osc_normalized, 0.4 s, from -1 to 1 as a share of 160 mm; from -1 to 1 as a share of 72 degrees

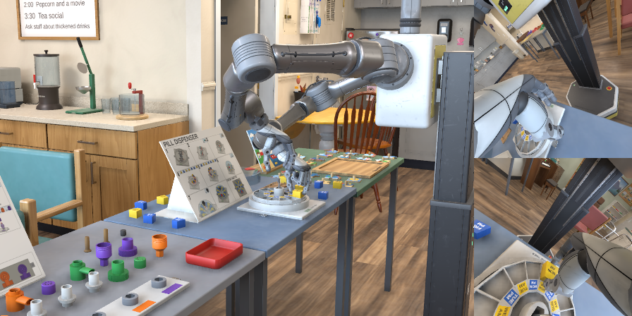R 415 -9 74, -1 0 -100, -100 5 1, 18, tips 15 26 134, 16 72 135, 7 49 68, -12 47 60. L 406 201 201, 0 0 -100, 66 75 0, 53, tips 13 -16 134, 25 -86 136, 7 -86 136, -11 -86 131. Base. Camera -314 1921 600, 44 -88 -20, -89 -45 0

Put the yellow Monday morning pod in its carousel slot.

[0.004, -0.004, -0.023, 0.002, -0.004, -0.007, 0.94, 0.000, 0.000, 0.000, 0.000, 0.000, 0.000, 0.000, 0.000, 0.000, 0.000, 0.000, 0.000, 0.000, 0.000, 0.000, 0.000, 0.000, 0.000, -0.03, 0.000, 0.000, 0.000, 0.000, 0.000, 0.000, 0.000, 0.000, 0.000, 0.000, 0.000, 0.000, 0.000, 0.000, 0.000]
